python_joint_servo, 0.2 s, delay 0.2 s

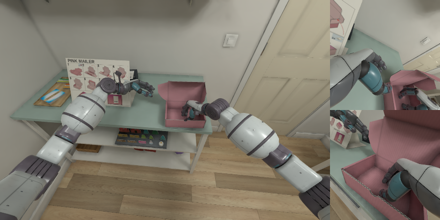R joints 54 36 -50 96 45 -48 31, 740 -63 825, 0 33 -94, 94 31 11, 23, tips 23 36 153, 29 80 155, 6 80 154. L joints 49 34 -24 84 81 -53 41, 812 162 947, -5 -91 -41, -96 -6 26, 55, tips 22 -20 153, 30 -96 155, 6 -96 154. Torso joints 513. Base. Head 6 47. Camera 169 8 1485, 68 7 -73, 10 -99 0
right.servo_j([0.934, 0.630, -0.873, 1.672, 0.786, -0.833, 0.541])
right.gripper.move(0.023)
right.move_thumb(0.023, 0.036, 0.153)
right.move_index(0.029, 0.080, 0.155)
right.move_middle(0.006, 0.080, 0.154)
left.servo_j([0.851, 0.587, -0.414, 1.460, 1.418, -0.923, 0.714])
left.gripper.move(0.055)
left.move_thumb(0.022, -0.020, 0.153)
left.move_index(0.030, -0.096, 0.155)
left.move_middle(0.006, -0.096, 0.154)
torso.move(0.513)
base.move(0.000, 0.000, 0.000)
head.move(0.101, 0.819)

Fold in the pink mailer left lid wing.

right.servo_j([0.928, 0.623, -0.876, 1.659, 0.775, -0.818, 0.537])
right.gripper.move(0.024)
right.move_thumb(0.019, 0.035, 0.154)
right.move_index(0.029, 0.079, 0.154)
right.move_middle(0.006, 0.080, 0.155)
left.servo_j([0.857, 0.579, -0.421, 1.462, 1.403, -0.917, 0.725])
left.gripper.move(0.056)
left.move_index(0.030, -0.097, 0.154)
torso.move(0.512)
